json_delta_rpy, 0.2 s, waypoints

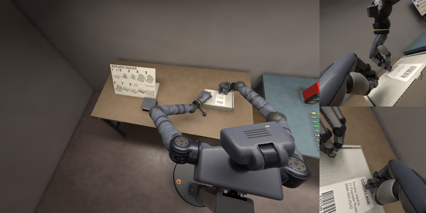R 681 -43 932, -1 -2 -100, 74 68 -2, 0, tips 14 51 116, 24 44 123, 3 45 123, -13 51 121, -28 53 109. L 600 50 961, 55 -44 -71, -59 39 -71, 0, tips 14 -44 123, 21 -52 125, 4 -51 125, -12 -51 122, -27 -53 109. Base. Camera -60 226 2022, 42 18 -89, 21 -97 -10

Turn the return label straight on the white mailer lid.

{"right": {"position": {"x": -1.4, "y": -1.0, "z": -8.6}, "rotation": {"roll": -0.3, "pitch": 0.5, "yaw": 0.0}, "thumb": {"thumb_x": -4.8, "thumb_y": -8.5, "thumb_z": 3.7}, "index": {"index_x": 3.5, "index_y": 8.4, "index_z": 2.5}, "middle": {"middle_x": -1.3, "middle_y": 5.1, "middle_z": 2.6}, "ring": {"ring_x": 0.0, "ring_y": 0.1, "ring_z": 0.1}, "little": {"little_x": -0.1, "little_y": 0.0, "little_z": 0.0}}, "left": {"position": {"x": 12.9, "y": 25.9, "z": -2.7}, "rotation": {"roll": 2.0, "pitch": 0.2, "yaw": -7.5}, "thumb": {"thumb_x": 1.1, "thumb_y": -2.9, "thumb_z": -0.5}, "index": {"index_x": 0.2, "index_y": 3.9, "index_z": -1.0}, "middle": {"middle_x": 0.1, "middle_y": 0.5, "middle_z": 0.1}, "ring": {"ring_x": 0.0, "ring_y": -0.4, "ring_z": 0.0}, "little": {"little_x": 0.0, "little_y": 0.2, "little_z": 0.0}}, "base": {"forward": -0.2, "left": 0.0, "turn_left": 0.0}}
